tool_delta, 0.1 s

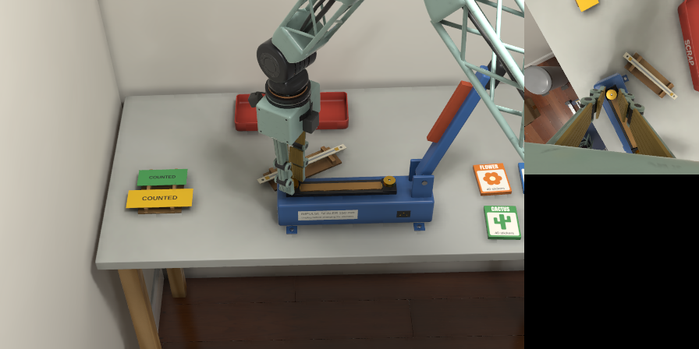R -8 1370 1300, 0 100 0, 53 0 85, 33. Base. Camera 1486, -4 72 69, 100 5 0

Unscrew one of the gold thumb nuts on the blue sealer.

R500500500500500500489 B500500500
